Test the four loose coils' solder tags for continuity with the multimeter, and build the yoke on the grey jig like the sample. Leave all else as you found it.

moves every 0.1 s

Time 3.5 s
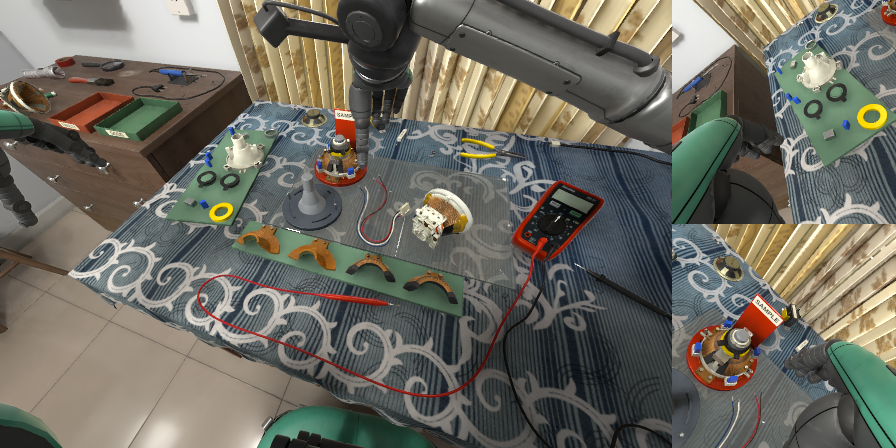C552 R506562340500600500516500599096t515488623i521606624m504606625r487607622l472604602e577538282 L400560316500600500483500401096t515512623i521394624m504394625r487393622l472396602e380572236 E510535

hold
R500501500 L500501500
Re500497497 Le502497496
R500501500e500493495 L500501500e503494492
Re500487492 Le504490489
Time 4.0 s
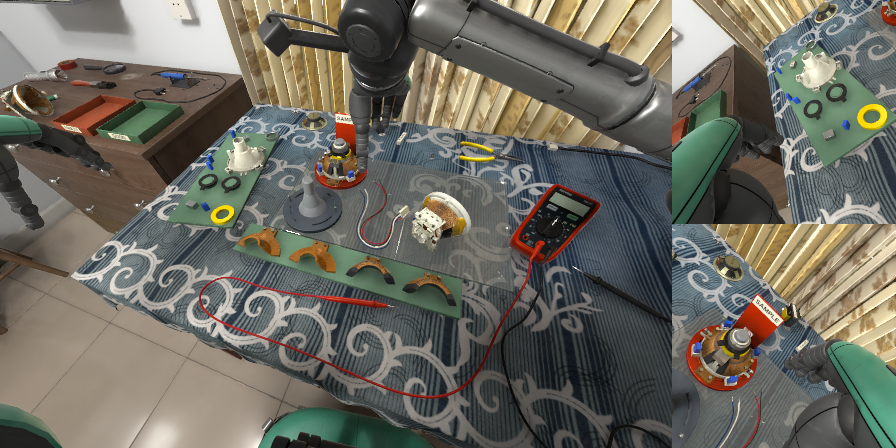C551 R506564342500600500516500599096t515488623i521606624m504606625r487607622l472604602e578539281 L400563317500600500483500401096t515512623i521394624m504394625r487393622l472396602e381573236 E510535

Re500487491 Le505489487
Re500485490 Le506487486
Re500486490 Le505487486
R500501499e500487492 Le505488488
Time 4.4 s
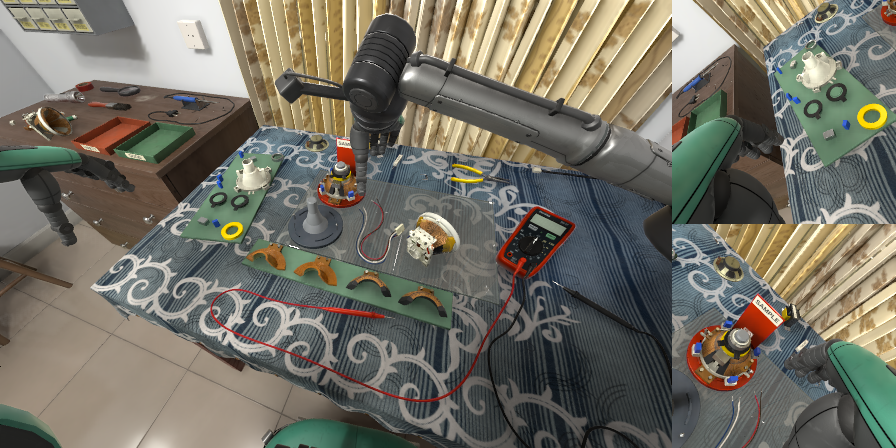C548 R507574347500600500516501599096t515488623i521606624m504606625r487607622l472604602e578543283 L401573322500600500483500402096t515512623i521394624m504394625r487393622l472396602e384578236 E510535

R501500499e500490493 L500500500e504490491
R501499500e500492496 L500499500e503493494
hold
hold
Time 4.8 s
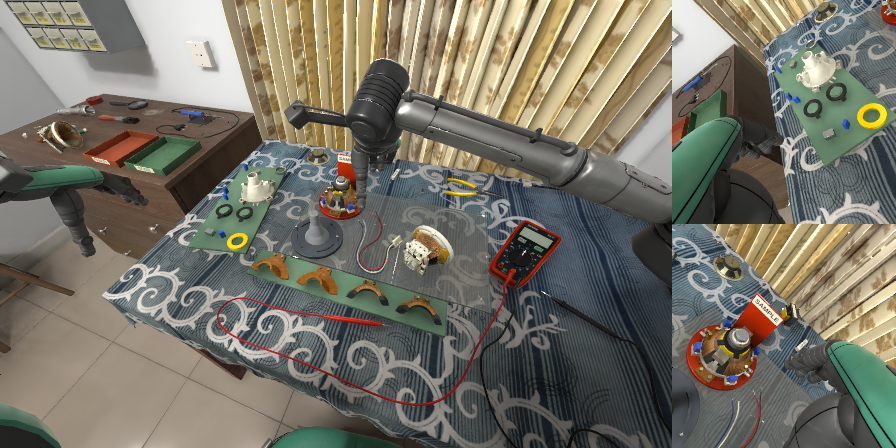C547 R508580349500600499516501599096t515488623i521606624m504606625r487607622l472604602e579546284 L401579325500600500483500402096t515512623i521394624m504394625r487393622l472396602e385581236 E510535

hold
hold
hold
hold
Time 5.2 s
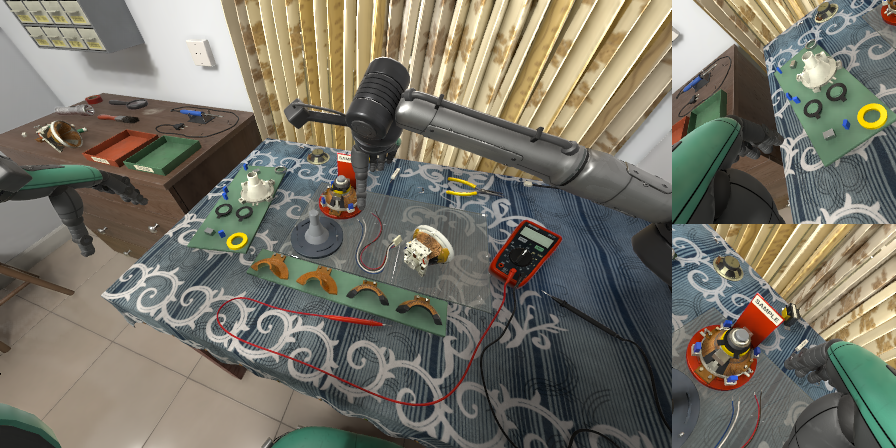C547 R508580349500600499516501599096t515488623i521606624m504606625r487607622l472604602e579545283 L401578325500600500483500402096t515512623i521394624m504394625r487393622l472396602e385581236 E510535

B499502499
B494507495
B488515490
B482523485
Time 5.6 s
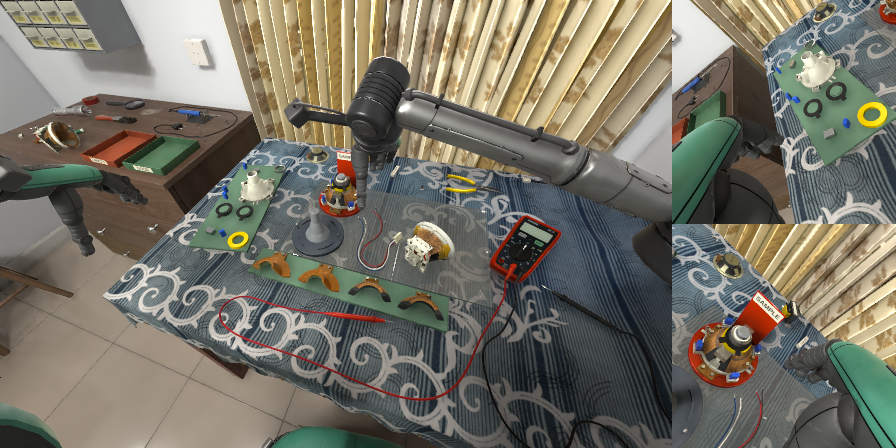C547 R508580349499600499516501599096t515488623i521606624m504606625r487607622l472604602e579545284 L401578325500600500482499402096t515512623i521394624m504394625r487393622l472396602e385581236 E510535

B477531481
B473536477
B470539475
B470540474
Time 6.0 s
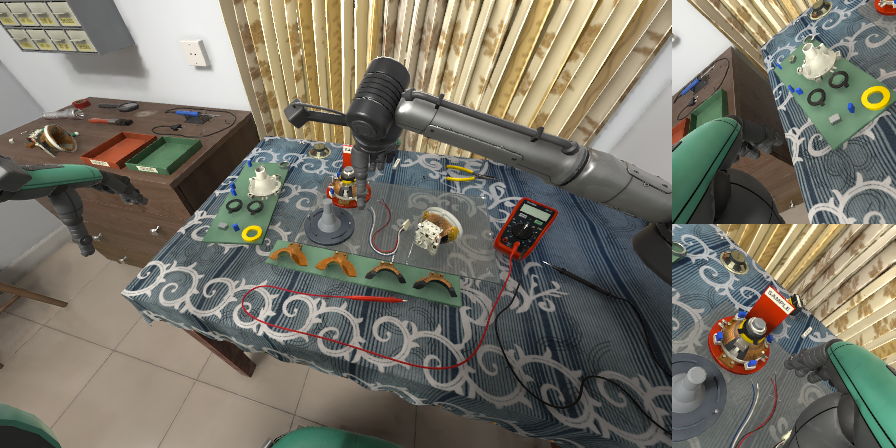C547 R508580349500600499516501599096t515488623i521606624m504606625r487607622l472604602e580545285 L401578325500600500483500402096t515512623i521394624m504394625r487393622l472396602e387581236 E510535

B470540474
B472538475
B475533478
B480527483
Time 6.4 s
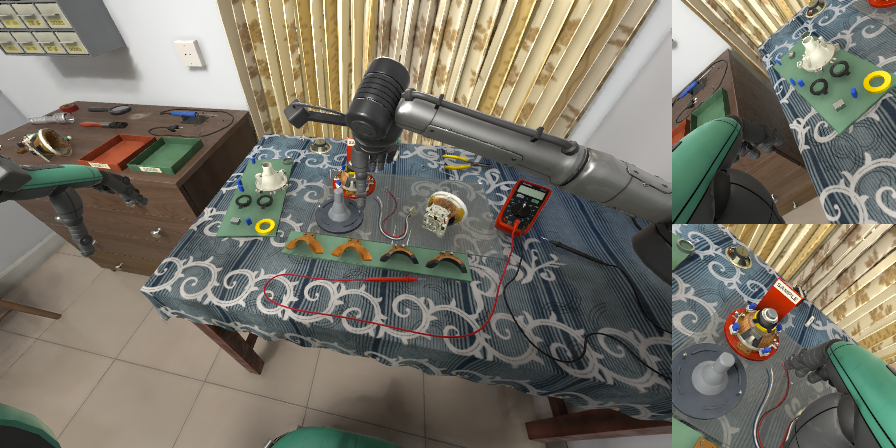C547 R508579349500600500516500599096t515488623i521606624m504606625r487607622l472604602e580545285 L402578325500600500483500402096t515512623i521394624m504394625r487393622l472396602e387581237 E510535

B485519487
B491511493
hold
hold
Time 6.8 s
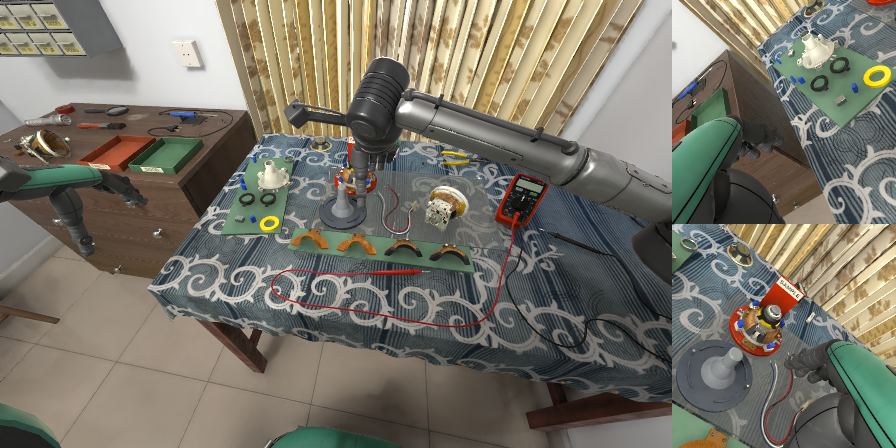C547 R508579349500600500516500599096t515488623i521606624m504606625r487607622l472604602e579545284 L401578325500600500483500402096t515512623i521394624m504394625r487393622l472396602e385581236 E510535

hold
hold
R499499499
hold
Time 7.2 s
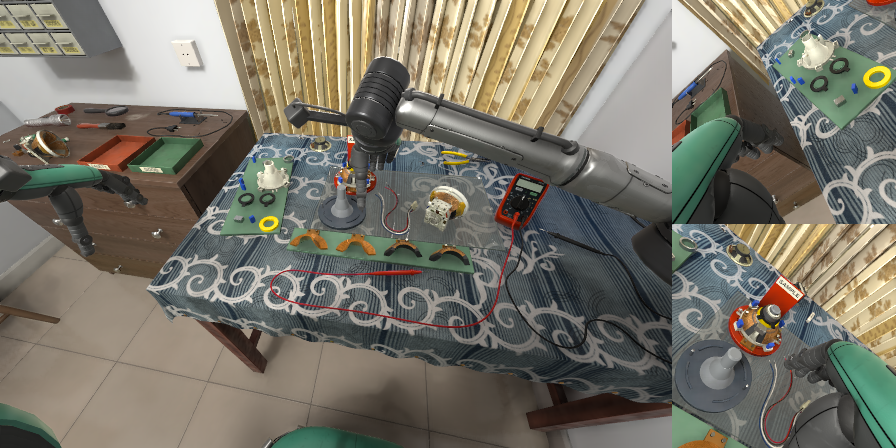C547 R508579349500600500516501599096t515488623i521606624m504606625r487607622l472604602e579545284 L401578325500600500483500402096t515512623i521394624m504394625r487393622l472396602e385581236 E510535

hold
hold
E505500
E519501
E532502
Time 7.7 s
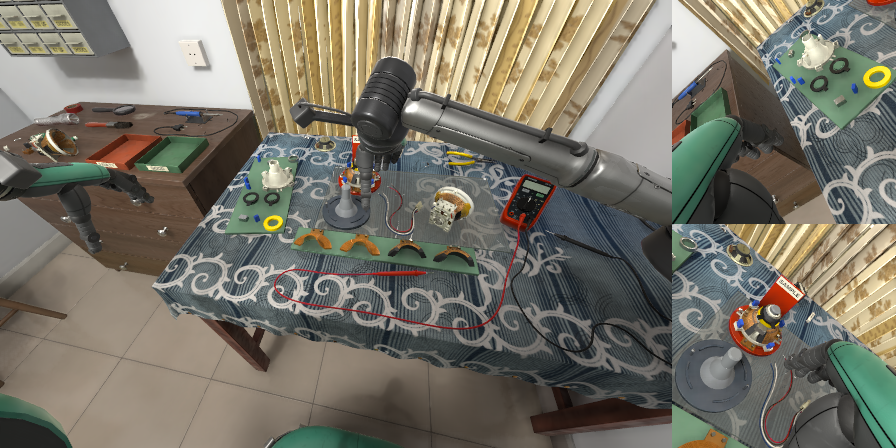C547 R510579349500600500518501598096t515488623i521606624m504606625r487607622l472604602e580545282 L403578327500600500481500402096t515512623i521394624m504394625r487393622l472396602e385581238 E511535

E534503
hold
hold
hold
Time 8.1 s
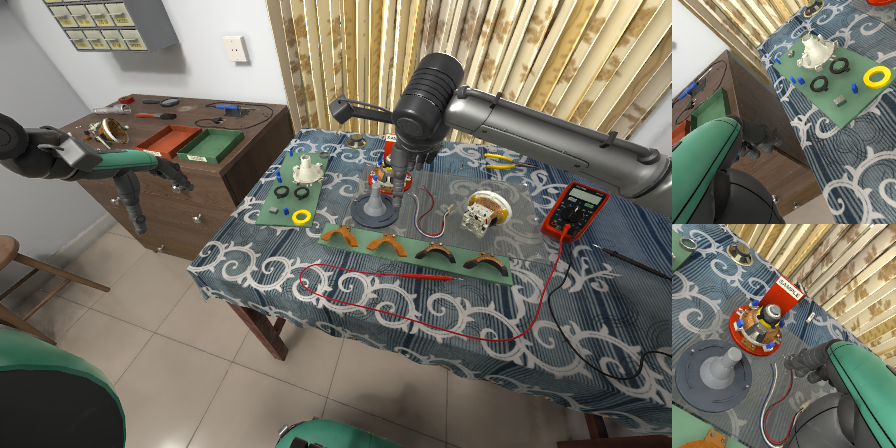C547 R523579347500600500529501596096t515488623i521606624m504606625r487607622l472604602e585545273 L414578337500600500470500405096t515512623i521394624m504394625r487393622l472396602e387581251 E518536

hold
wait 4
Ri501500500r500492501l500499501
Ri502500500m501500500r500462496l502480507
Rm502500500r502438471l505448498
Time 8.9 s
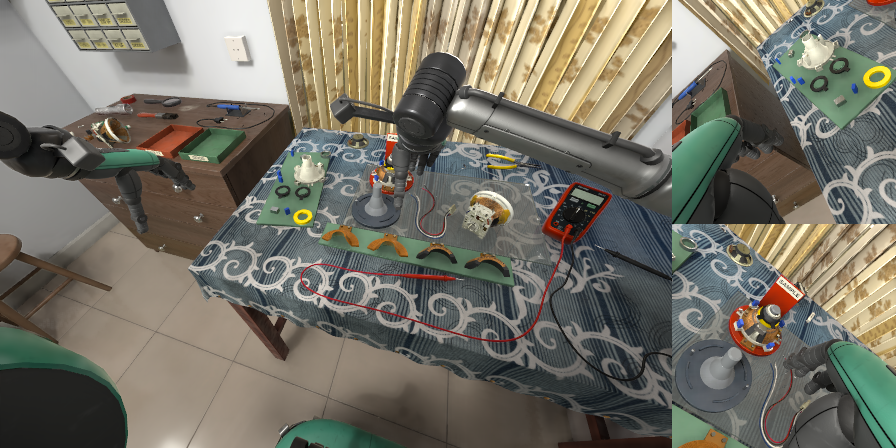C547 R524579347500600500529501596096t515488623i523605624m505606625r487579621l473591608e585545272 L415578337500600500470500405096t515512623i521394624m504394625r487393622l472396602e387581251 E518536

Ri502500500m502500500r502448450l507438471
Rr503476452l505461452
Rr501496474l502488464
Rl500501484
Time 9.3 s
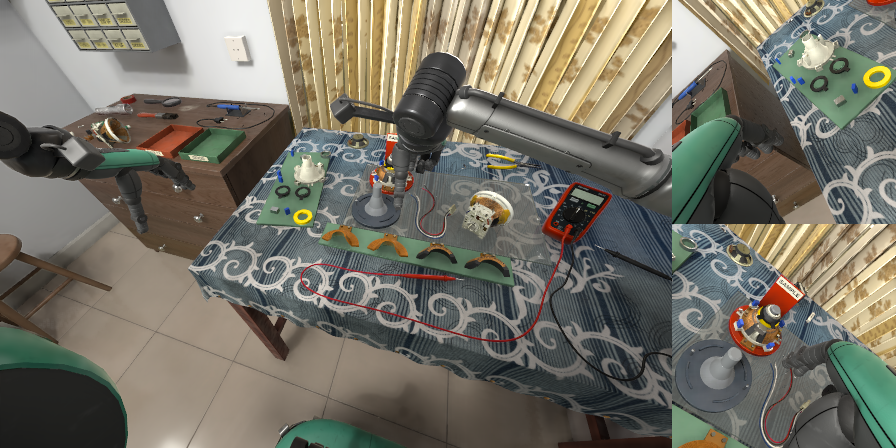C547 R524579347500600500529501596096t515488623i524605624m506606625r490540568l479538563e585545272 L415578337500600500470500405096t515512623i521394624m504394625r487393622l472396602e387581251 E518536

Rr500500498
R505500499500498499500t500505501i500491501m500494500r500500499l500500497
R513500499500495498500t500511501i500486501m500489500
R526502498499491496500t500511501i500487500m500488500
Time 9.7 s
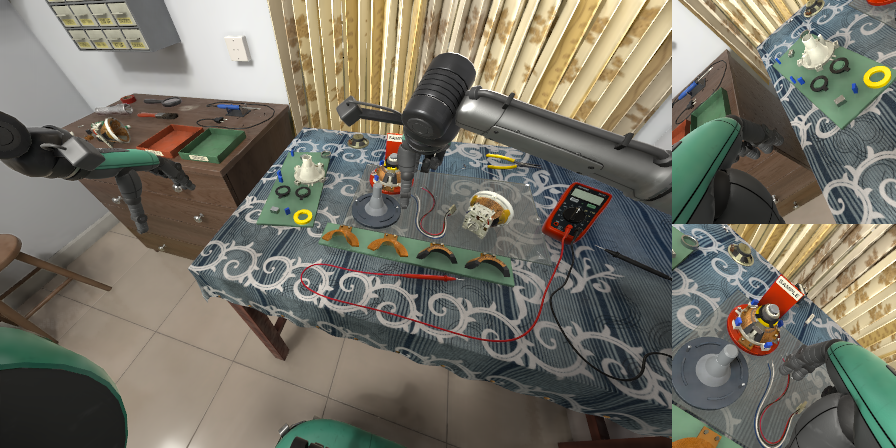C547 R527580347501600500525500597085t515496624i524593626m506598625r490540566l478539560e587545271 L415578337500600500470500405096t515512623i521394624m504394625r487393622l472396602e387581251 E518536

R538503497499487495500t500513500i500489500m500488500
R547503496499484494500t500512500i500488500m500488500
R551503496500482493500t500512500i500488500m500488500
R552504496500482492500t500512500i500489500m500488500e533497469
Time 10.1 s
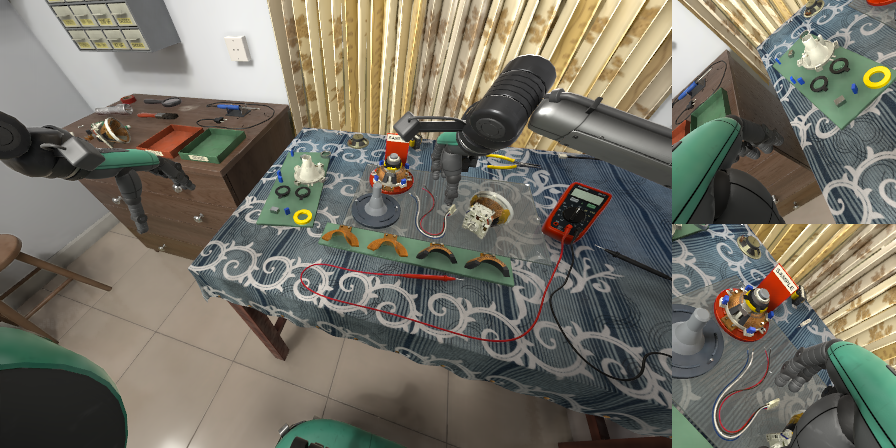C547 R545581345510599500503499600055t515510624i524579625m506583625r490540566l478539560e599546263 L415578337500600500470500405096t515512623i521394624m504394625r487393622l472396602e387581251 E518536

R551505495501482492500t500510500i500495500m500490500e530496468
R552504495501482492500t500503500i500497500m500495500
R551504495501481493500t500503500m500497500
R552504495501482493500i500498500
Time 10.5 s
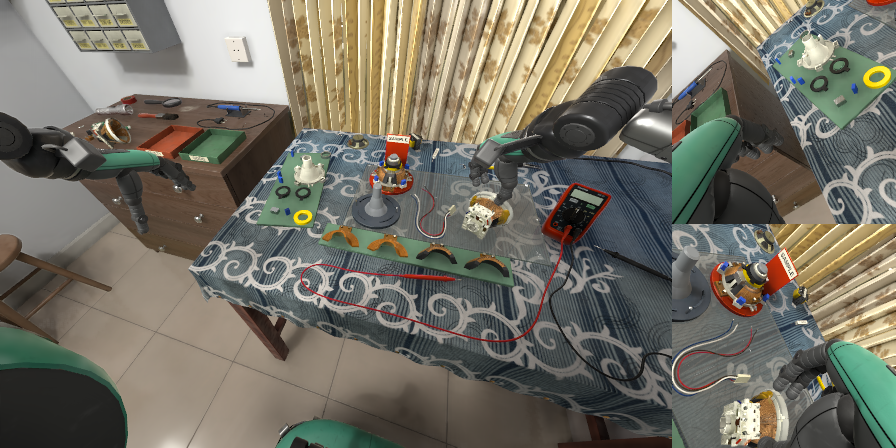C547 R566583344520598506477499597042t515517624i524574625m506575625r490540566l478539560e610545250 L415578337500600500470500405096t515512623i521394624m504394625r487393622l472396602e387581251 E518536

R552504495502482492500t501511498i499494499m500494498r500500498l501501498
R552504495502482492500t500502500i500499500m500499500r500500499l501500500
R552504495502481493500t500499500i500502500m500501500r500500501
R553504495503481493500r500500501l500500501
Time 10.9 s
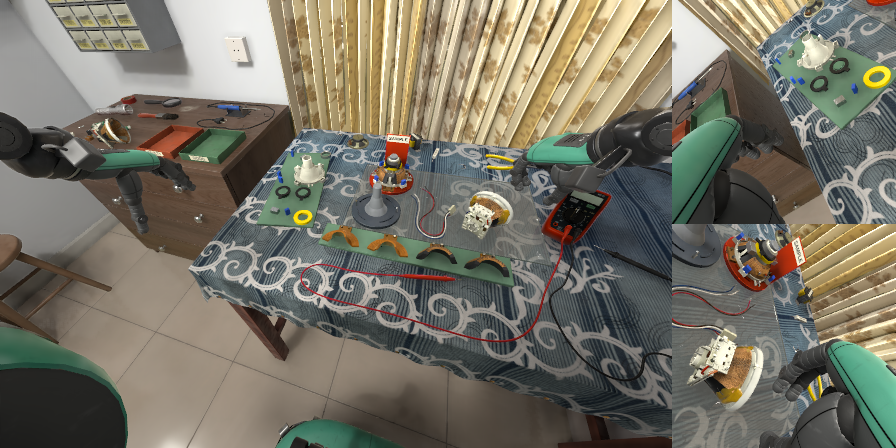C547 R584584343526596514457499590036t515521624i524573625m506573625r490540566l479539559e616545238 L415578337500600500470500405096t515512623i521394624m504394625r487393622l472396602e387581251 E518536

R553504495504482493500
R551505494504482493500e508497480
R549504495504483494500
R539507496503486495500
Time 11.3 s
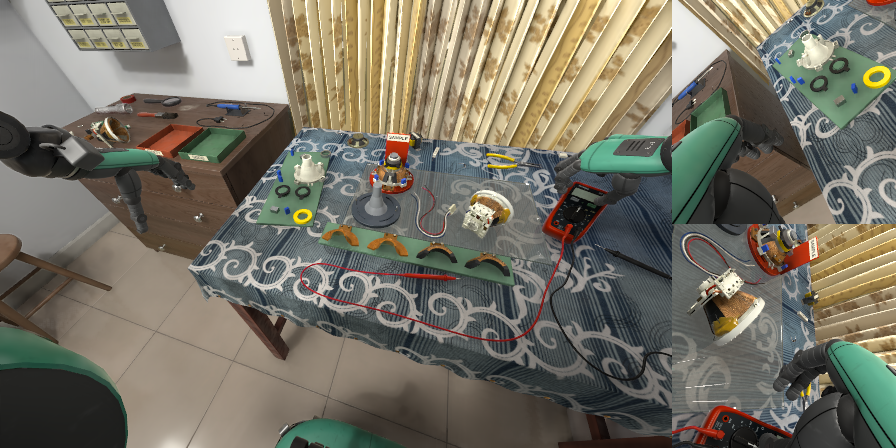C547 R607586342530591527434499575040t515520624i524574625m506574625r490540566l479539560e620544229 L415578337500600500470500405096t515512623i521394624m504394625r487393622l472396602e387581251 E518536

R524511497502491497500
R511511498501496498500
hold
hold
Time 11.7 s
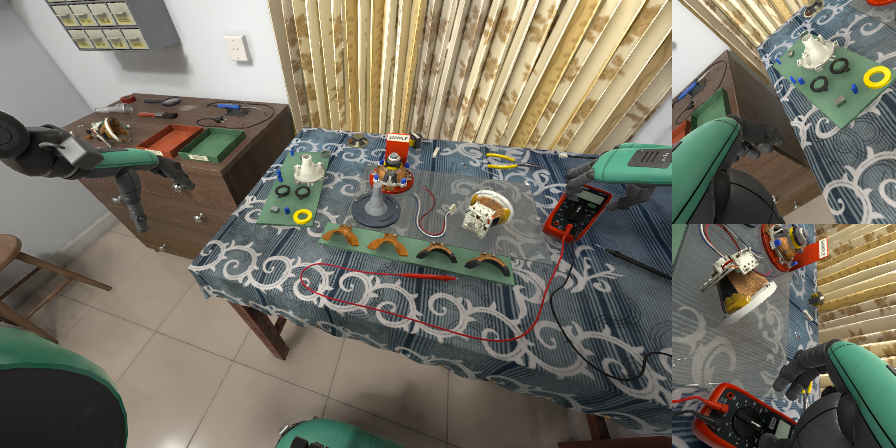C547 R612589341530590530430499571040t515520624i524574625m506574625r490540566l479539560e620545228 L415578337500600500470500405096t515512623i521394624m504394625r487393622l472396602e387581251 E518536

hold
hold
R501506502t500503500i500498500m500498500
R502512504t500508500i500492500m500492500
R503517505t500505500i500494500m500495500
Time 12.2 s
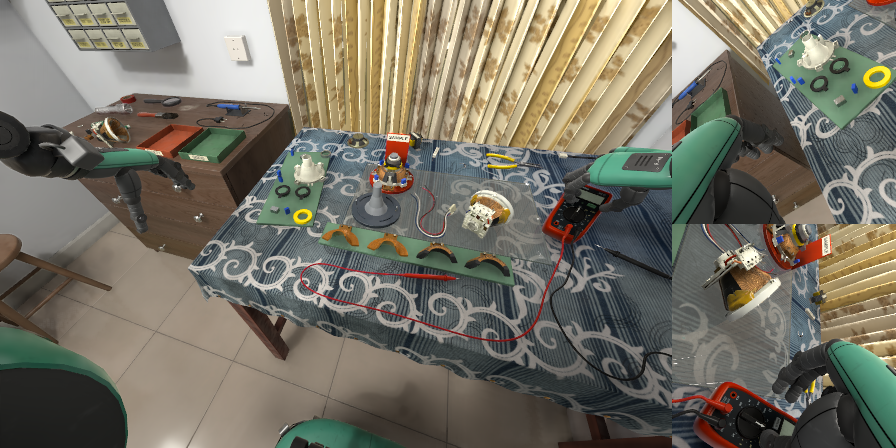C547 R612592342530590530430499572030t515524624i524570625m506569625r490540566l479539560e620546229 L415578337500600500470500405096t515512623i521394624m504394625r487393622l472396602e387581251 E518536

R504517505500501499500t500506499i500498499r500500499l500500499
R505517505t499500500i500499500m500499500r499500500l501500500
R505517505t500502500i500496500m500496500r500500501l501500500
R506516504t500502501i500497501r500500501
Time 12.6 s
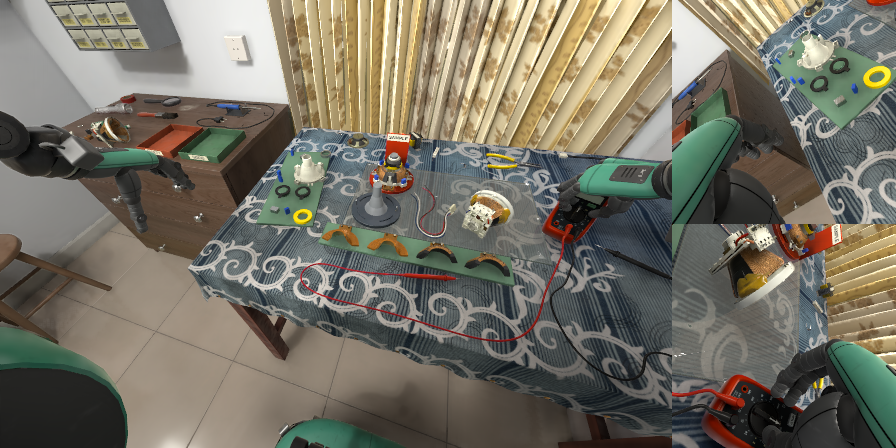C547 R614599344531590530431500572024t515527624i524566625m506566625r490540566l479539559e619549231 L415578337500600500470500405096t515512623i521394624m504394625r487393622l472396602e387581251 E518536

R505515505i500496500m500496500
R504512504t500503500i500497500
R503509503t500508498i499495499m500496499r500500499l500500499
R502504501t500502500i500499500m500499500l499500500
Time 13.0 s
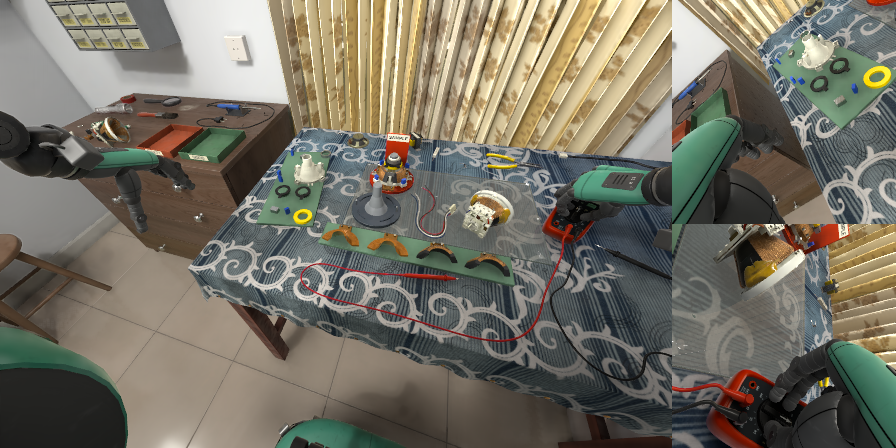C547 R615603346531590530431500572015t515532624i523562625m506562624r490540566l479539559e618551233 L415578337500600500470500405096t515512623i521394624m504394625r487393622l472396602e387581251 E518536

Rt500505499i500498499m500498500
R502503500m500499500r500501498l500500499
Rl501501498
Rr500500497l501501497
R501502500r500500498
R501501500
R500500500
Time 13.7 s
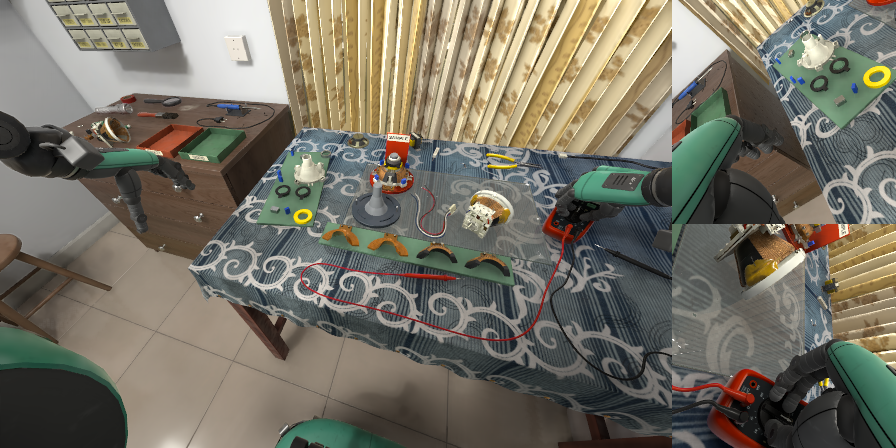C547 R616603346531590530431500572014t515532624i524563625m506560624r490541562l479540556e618551233 L415578337500600500470500405096t515512623i521394624m504394625r487393622l472396602e387581251 E518536

hold
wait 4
R500500500501503502500
R500502500503509503500
R500502500506516505500
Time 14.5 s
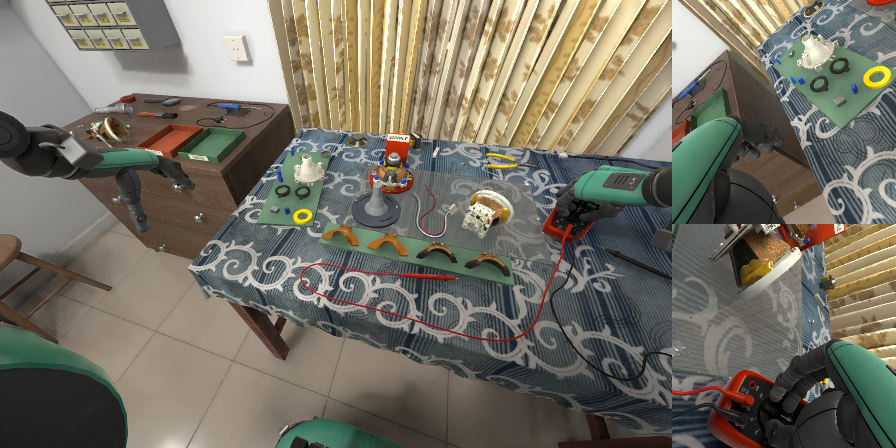C547 R615603346531590530435497576014t514533624i524562625m506560624r490541562l479540556e618551232 L415578337500600500470500405096t515512623i521394624m504394625r487393622l472396602e387581251 E518536

R500502500508523507500
R500502500510527509500
R500502500510528509500
R500502499510528509500
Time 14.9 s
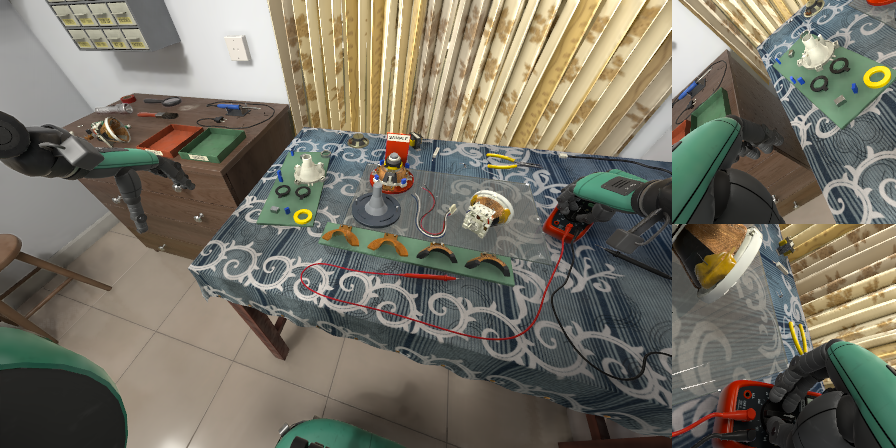C547 R615603346531590530465482592011t515535623i524562624m506561624r490541562l479540556e619552227 L415578337500600500470500405096t515512623i521394624m504394625r487393622l472396602e387581251 E518536

R500501500510528509500t501502500i499497500m500499500e498510495
R501501500510528509500
R502501500510529509500m500497500
R501502500510529509500t502504499i500498500m500496499
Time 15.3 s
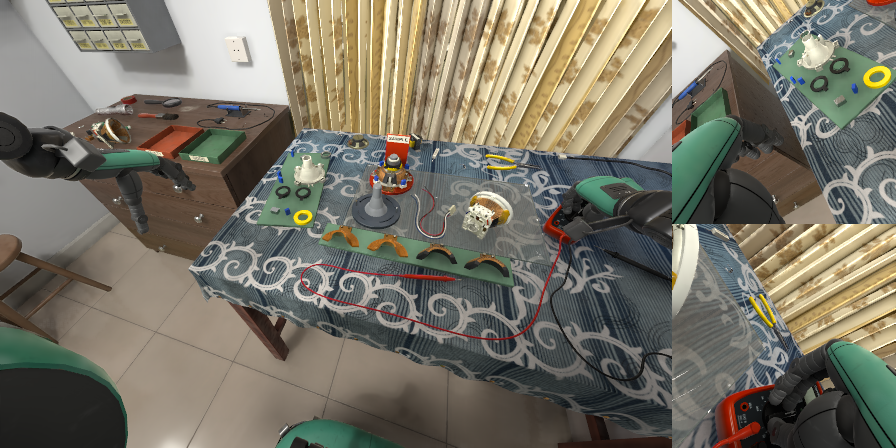C547 R616604346531590530499469595011t513535623i523559625m506562625r490541562l479540556e618557226 L415578337500600500470500405096t515512623i521394624m504394625r487393622l472396602e387581251 E518536

R500502500510529509500t504504499
R500502500510529509500m500495498
R500502499510529509500i500499500
R500502499510529509500t500502500e489515516
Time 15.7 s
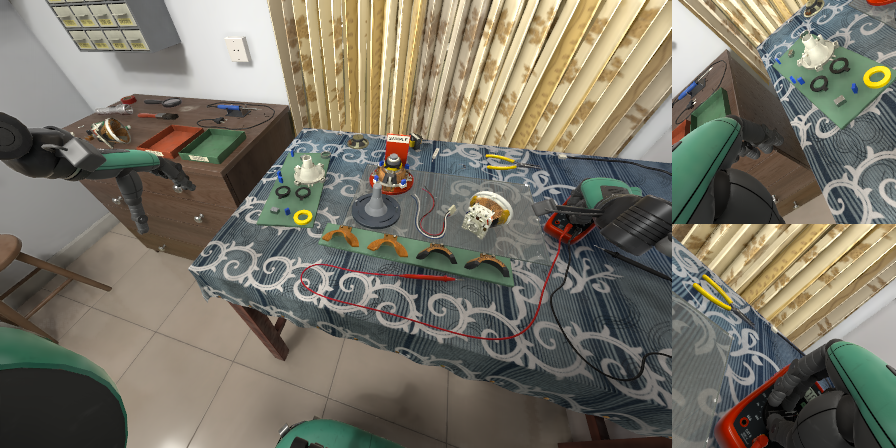C547 R616604346531590531543458580007t515537623i523558625m507562625r490541562l479540556e614565229 L415578337500600500470500405096t515512623i521394624m504394625r487393622l472396602e387581251 E518536

R500503499509529510500m499495499
R500503499509529510500
R500503499509529510500
R500504499509529509500
